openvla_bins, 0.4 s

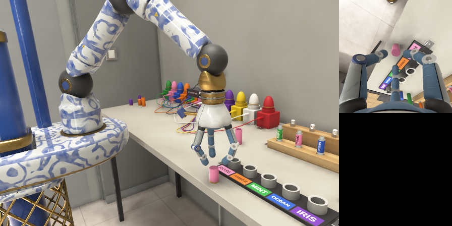R 118 117 642, 7 97 25, 87 -18 47, 41, tips 0 -29 146, 24 14 146, -25 14 147. Base. Camera 360, -7 -96 -26

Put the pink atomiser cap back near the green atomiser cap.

128 130 128 128 128 128 78 128 126 128 130 130 128 126 130 128 128 128 128
